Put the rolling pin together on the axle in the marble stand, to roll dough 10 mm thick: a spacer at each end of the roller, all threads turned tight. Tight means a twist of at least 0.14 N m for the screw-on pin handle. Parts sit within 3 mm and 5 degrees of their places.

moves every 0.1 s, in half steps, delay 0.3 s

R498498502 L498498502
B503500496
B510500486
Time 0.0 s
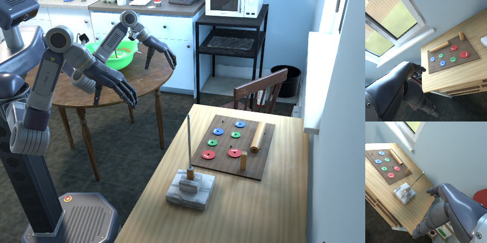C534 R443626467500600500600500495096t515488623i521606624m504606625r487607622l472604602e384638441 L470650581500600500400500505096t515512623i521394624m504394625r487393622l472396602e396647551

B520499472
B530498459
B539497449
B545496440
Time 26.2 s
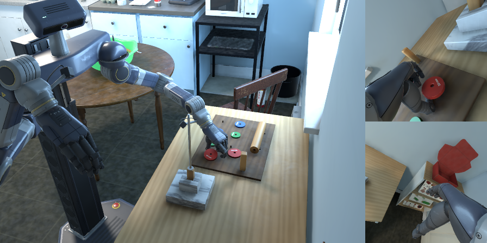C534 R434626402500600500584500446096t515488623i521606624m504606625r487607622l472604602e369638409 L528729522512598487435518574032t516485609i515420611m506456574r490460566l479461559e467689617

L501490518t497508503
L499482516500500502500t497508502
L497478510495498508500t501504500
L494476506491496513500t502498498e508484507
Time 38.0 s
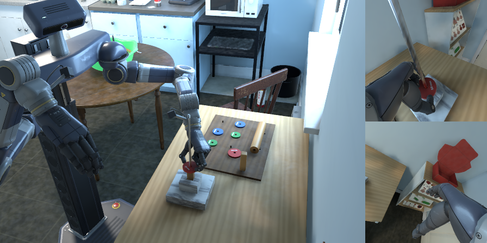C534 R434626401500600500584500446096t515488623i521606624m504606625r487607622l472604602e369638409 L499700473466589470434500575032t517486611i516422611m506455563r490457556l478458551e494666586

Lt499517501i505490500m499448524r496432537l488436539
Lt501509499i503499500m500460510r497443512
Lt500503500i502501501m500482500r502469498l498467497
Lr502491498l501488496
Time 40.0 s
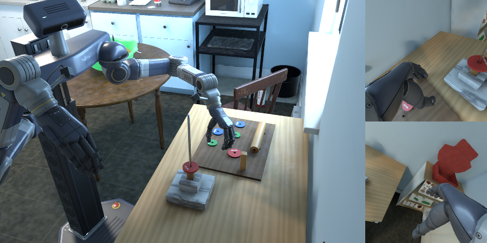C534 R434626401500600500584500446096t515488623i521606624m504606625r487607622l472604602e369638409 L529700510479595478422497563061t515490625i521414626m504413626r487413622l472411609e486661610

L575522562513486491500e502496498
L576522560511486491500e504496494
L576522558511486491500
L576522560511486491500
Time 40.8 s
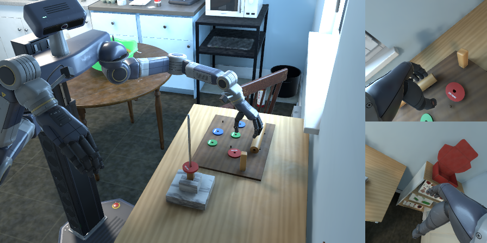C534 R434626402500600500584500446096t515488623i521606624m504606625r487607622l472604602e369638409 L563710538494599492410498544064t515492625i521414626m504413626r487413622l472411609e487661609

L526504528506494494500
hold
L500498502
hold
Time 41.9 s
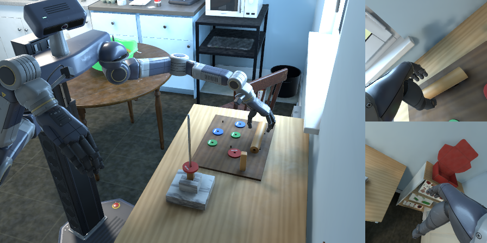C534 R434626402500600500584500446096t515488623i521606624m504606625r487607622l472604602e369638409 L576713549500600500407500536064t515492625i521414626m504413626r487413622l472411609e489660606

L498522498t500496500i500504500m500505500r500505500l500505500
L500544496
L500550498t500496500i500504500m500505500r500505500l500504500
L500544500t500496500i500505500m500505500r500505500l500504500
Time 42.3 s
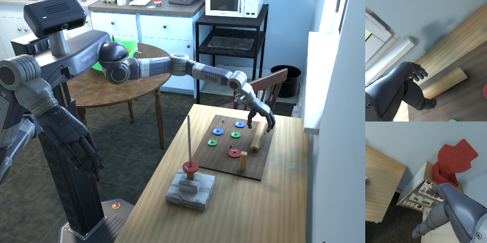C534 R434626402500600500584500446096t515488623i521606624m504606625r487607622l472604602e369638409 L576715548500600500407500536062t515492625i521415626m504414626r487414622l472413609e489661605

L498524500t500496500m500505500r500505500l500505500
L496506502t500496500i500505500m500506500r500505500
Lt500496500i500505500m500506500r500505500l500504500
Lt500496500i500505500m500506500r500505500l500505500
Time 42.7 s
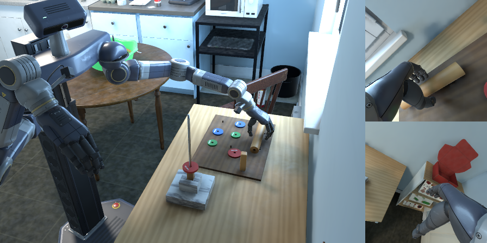C534 R434626402500600500584500446096t515488623i521606624m504606625r487607622l472604602e369638409 L577724548500600500407500536050t515486625i521421626m504421626r488421622l472419609e489666603

Lt500496500i500506500m500506500r500505500l500505500
Lt499496500i500506500m500506500r500505500l500505500
Lt499495500i500506500m500501500r500505500l500505500
Lt500495500i500501500r500501500l500505500
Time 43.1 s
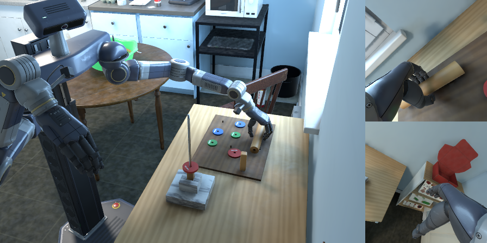C534 R434626402500600500584500446096t515488623i521606624m504606625r487607622l472604602e369638409 L577724548500600500407500536039t516482625i521427626m504428626r488427622l472425609e488666604

Lt500497499i500503499m500503499r500501500l500507500
Lt501491498i500506498m500506498r500502499
Lt501485497i500510498m500508498r500503499
Lt501482496i500511498r500503499
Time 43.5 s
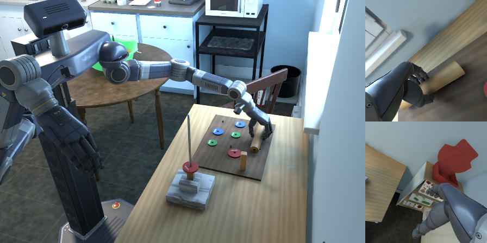C534 R434626402500600500584500446096t515488623i521606624m504606625r487607622l472604602e369638409 L577724548500600500407500536035t515479625i521429626m504429626r487429622l472432609e488666604

Ll501501500
Lt501482496m500507498
L498496500
L498482500l500501500
L496464498e504478502
L487440491494498502500e503470508
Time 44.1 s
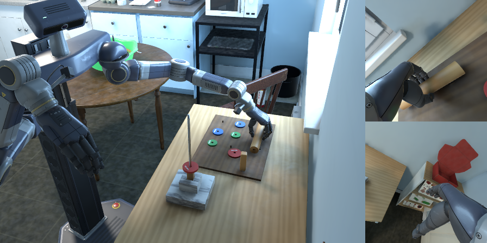C534 R434626402500600500584500446096t515488623i521606624m504606625r487607622l472604602e369638409 L577724548500600500407500536032t515478624i521431626m504431626r487430621l473435609e489666604

L473424480486498505500e499470516
L460418467479500508500
L451420456473500510500
L447424454471500510500
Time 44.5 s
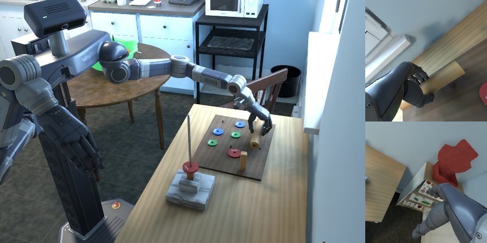C534 R434626402500600500584500446096t515488623i521606624m504606625r487607622l472604602e369638409 L574713545498600495406500535032t515478624i521431626m504431626r487430621l473435609e488660607

L445424454471500512500
L445424454469500512500e493492513
L447424454469500512500e493494511
L446424452471500512500e495496508
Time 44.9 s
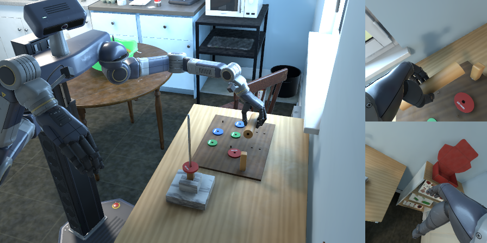C534 R434626402500600500584500446096t515488623i521606624m504606625r487607622l472604602e369638409 L563696535491596474406500535032t515478624i521432626m504431626r487430621l473435609e486659611

L446426452471500512500e498498504
L445426454471498510500e498500504
L445426454469498510500e498504502
L446426452469500512500e500500500
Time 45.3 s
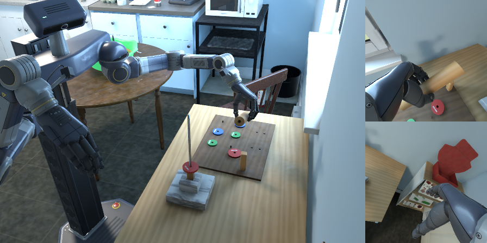C534 R434626402500600500584500446096t515488623i521606624m504606625r487607622l472604602e369638409 L551679523483587454406500534032t515478624i521432626m504431626r487430621l473435609e485657614

L448428452471500512500
L446428452471500510500
L446426452469500510500
L446428452469500512500e507498491
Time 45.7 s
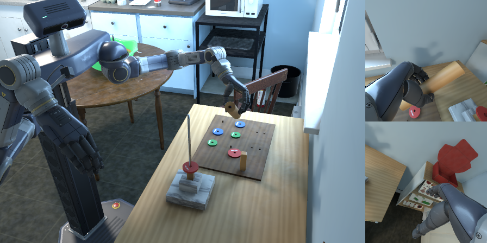C534 R434626402500600500584500446096t515488623i521606624m504606625r487607622l472604602e369638409 L539663512478573435406500533032t515478624i521432626m504431626r487430621l473435609e484657614

L445428454471500512500
L445428454471500510500
L446428452469500510500
L446430452469500512500
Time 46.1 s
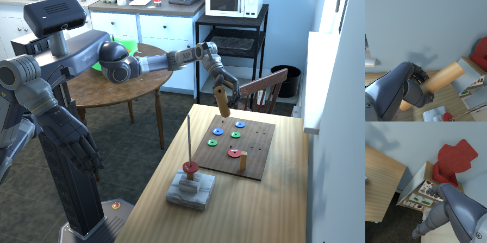C534 R434626402500600500584500446096t515488623i521606624m504606625r487607622l472604602e369638409 L527647500473555421406500533032t515478624i521432626m504431626r487430621l473435609e486657612

L444428451471500512500e516486475
L444430449471500510500e516480475
L444432449469498510500
L444440451467498511500
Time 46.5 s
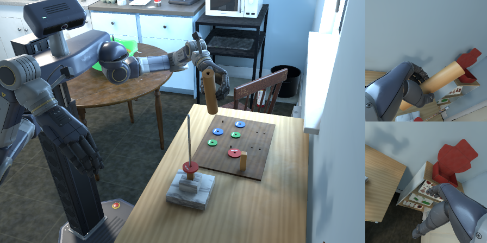C534 R434626401500600500584500446096t515488623i521606624m504606625r487607622l472604602e369638409 L516630489469533411405500533032t515478624i521432626m504431626r487430621l473435609e488656608

L445452454469500512500
L459476465475500510500
L474496478481500507500e506530472
L487502491490500503500e503522488
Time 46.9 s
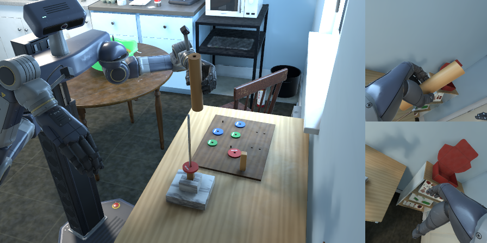C534 R434626401500600500584500446096t515488623i521606624m504606625r487607622l472604602e369638409 L504617477468509406405500532032t515478624i521432626m504431626r487430621l473435609e492654600

Le501508492
hold
hold
hold
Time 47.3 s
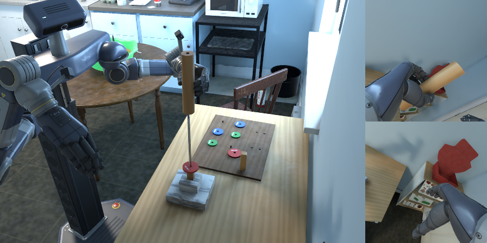C534 R434626401500600500584500446096t515488623i521606624m504606625r487607622l472604602e369638409 L500616474468500405405500532032t515478624i521432626m504431626r487430621l473435609e493659596

hold
hold
L500500504t500481495m500505498l500501500
hold
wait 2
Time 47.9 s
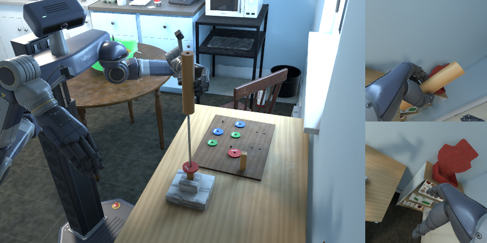C534 R434626401500600500584500446096t515488623i521606624m504606625r487607622l472604602e368638409 L500616474468500405405500532032t515478624i521432626m504431626r487430621l473435609e493659596

L496500502
L494504504498500498500
L494508506496500498500
L494508506
L496508504
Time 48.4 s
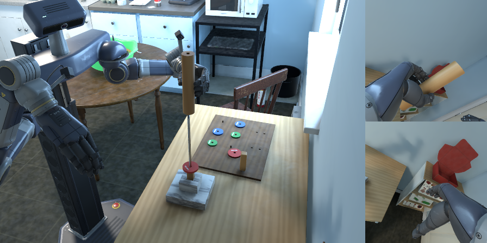C534 R434626401500600500584500446096t515488623i521606624m504606625r487607622l472604602e368638409 L500617474468500405405500532032t515478624i521432626m504431625r487430621l472435610e493660597

L498508502
L498508502e500504504
L498510502e500504506
L498510502
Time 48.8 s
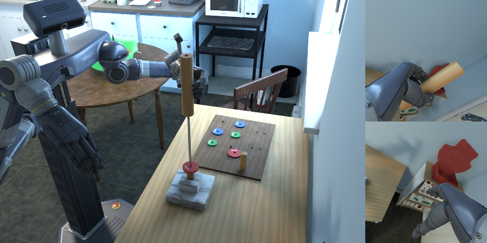C534 R434626401500600500584500446096t515488623i521606624m504606625r487607622l472604602e368638409 L500619475468499405405501532032t515478624i521432626m504431625r487430621l472435610e492663597

L498506502
hold
L498500502
hold
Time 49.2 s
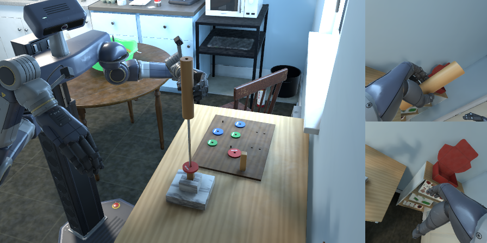C534 R434626401500600500584500446096t515488623i521606624m504606625r487607622l472604602e369638409 L500621475468499405405501532032t515478624i521432626m504431625r487430621l472435610e492664597

hold
L498522504
L498550504
L500578502e475560508
L500596502e465572511
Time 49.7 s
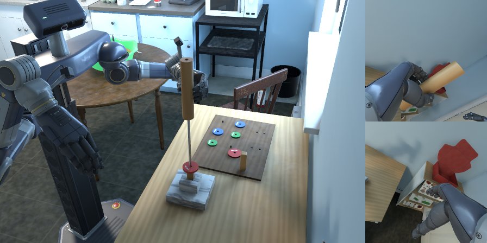C534 R434626401500600500584500446096t515488623i521606624m504606625r487607622l472604602e369638409 L499623475468499405405501532032t515478624i521432626m504431625r487430621l472435610e491666598

L498606502e457576513
L498608502e453570512
L498606502e455558515
L498604502e459546515
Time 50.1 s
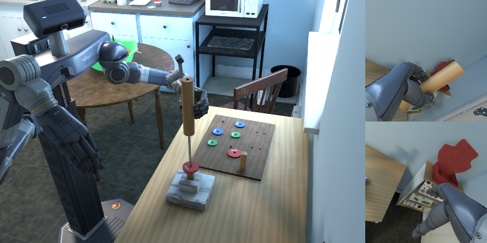C534 R434626401500600500584500446096t515488623i521606624m504606625r487607622l472604602e369638409 L500644475468499405405501532032t515478624i521431626m504431625r487430621l472435610e483682600

L500590502e467532511
L500572502e475520508
L498552502e485510507
L498536502e492506503
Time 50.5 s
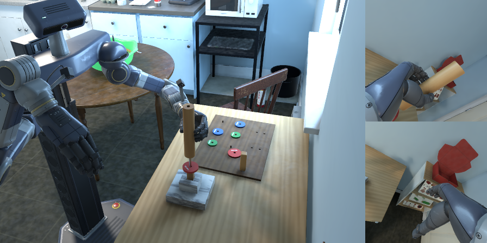C534 R434626401500600500584500446096t515488623i521606624m504606625r487607622l472604602e369638409 L500666475468499405405501532032t515478624i521432626m504431625r487430621l472435610e474693603

L498518502e498502502
Le502498500
hold
hold
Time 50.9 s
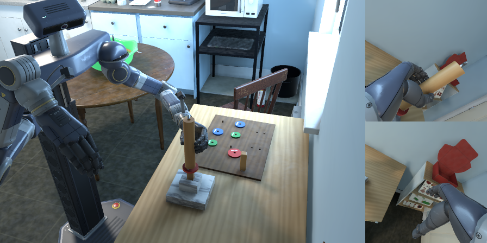C534 R434626401500600500584500446096t515488623i521606624m504606625r487607622l472604602e369638409 L500675475468499405405501532032t515478624i521432626m504431625r487430621l472435610e471695604

L500500502t500486497i499508498m500504500r501501500
L500500504t500495499i500503499m500501500r500501500
L500500506t500501500i500499500m500499500r500499500l500499500
L501498508t500502500i500498500m500498499r500498500l500497500
L506500521t500503500i500497500m500497500r500496500l500496500
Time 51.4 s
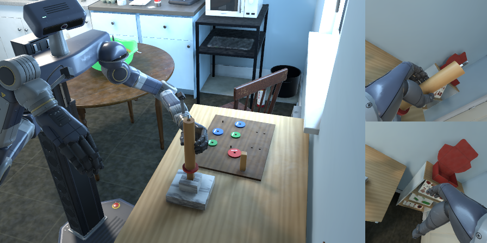C534 R434626401500600500584500446096t515488623i521606624m504606625r487607622l472604602e369638409 L500675475468499405405501532032t515478624i520431626m504431626r488430621l472435610e471695605

L511500537t500504500i500496500m500496500r500495500l500495500
L518498558t500510500i500488500m500488500r500488500l499482500
L521498570t500512500i500485500m500485500r500486500l499482500
L517498562t500509500l501486500
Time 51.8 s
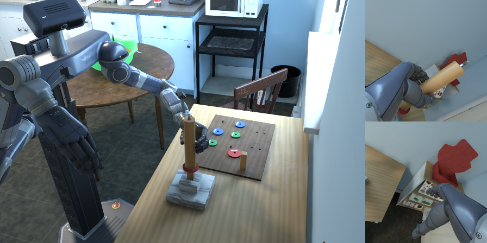C534 R434626401500600500584500446096t515488623i521606624m504606625r487607622l472604602e369638409 L501675478468499405405501532038t515482624i521429626m504428626r487427621l472432610e472690610

L513498545
L506500523l501497499
hold
hold
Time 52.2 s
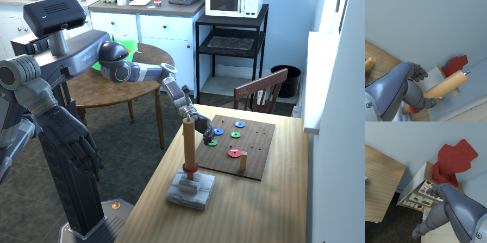C534 R434626402500600500584500446096t515488623i521606624m504606625r487607622l472604602e369638409 L505675492468499405405501532065t515493625i521413626m504413626r487413621l473412610e473673622

L498498502500500498500
L498498502
Lt500502500i500497500m500505498r500501500l500501501
Lt500507500i498491500m500519490r500516496l501507502
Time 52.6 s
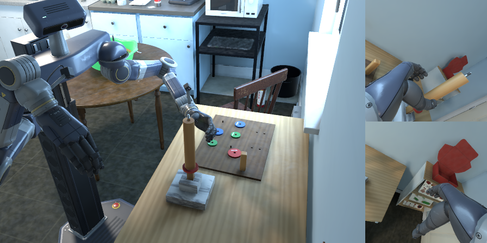C534 R434626401500600500584500446096t515488623i521606624m504606625r487607622l472604602e369638409 L506675492468499405405501532066t515494624i521413626m504413626r487413621l473411609e473672622

Lt500513500i496485500m501539470r501539479l503530498
Lt500515499i495486498m502536456r502544456l507550476
Lt500511498i496491498m502521462r502527453l505539456
Li498496499r502508469l503518458
